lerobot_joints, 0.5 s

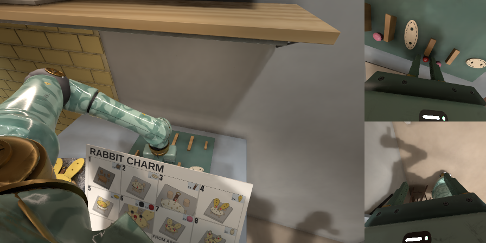R joints -5 24 21 126 157 141 4, 334 -398 83, 21 1 -98, -83 -52 -18, 91. L joints 83 69 -116 112 88 -68 -76, 353 355 26, -1 -1 -100, 58 -81 0, 24. Torso joints 379. Base. Head 40 41. Camera 116 54 604, 57 48 -66, 64 -77 0
{"right_j1.pos": -4.6, "right_j2.pos": 24.4, "right_j3.pos": 20.6, "right_j4.pos": 126.2, "right_j5.pos": 157.4, "right_j6.pos": 140.6, "right_j7.pos": 3.5, "right_grip.pos": 82, "left_j1.pos": 82.6, "left_j2.pos": 68.7, "left_j3.pos": -116.1, "left_j4.pos": 112.2, "left_j5.pos": 88.4, "left_j6.pos": -67.8, "left_j7.pos": -75.7, "left_grip.pos": 22, "t1.pos": 379.3, "forward.pos": 0.0, "left.pos": 0.0, "turn_left.pos": 0.0, "pan.pos": 40.0, "tilt.pos": 41.3}

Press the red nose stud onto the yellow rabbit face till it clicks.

{"right_j1.pos": -4.6, "right_j2.pos": 24.4, "right_j3.pos": 20.6, "right_j4.pos": 126.1, "right_j5.pos": 157.4, "right_j6.pos": 140.6, "right_j7.pos": 3.5, "right_grip.pos": 82, "left_j1.pos": 82.1, "left_j2.pos": 68.3, "left_j3.pos": -116.1, "left_j4.pos": 111.7, "left_j5.pos": 87.9, "left_j6.pos": -67.2, "left_j7.pos": -75.7, "left_grip.pos": 0, "t1.pos": 379.3, "forward.pos": 0.0, "left.pos": 0.0, "turn_left.pos": 0.0, "pan.pos": 39.9, "tilt.pos": 41.3}
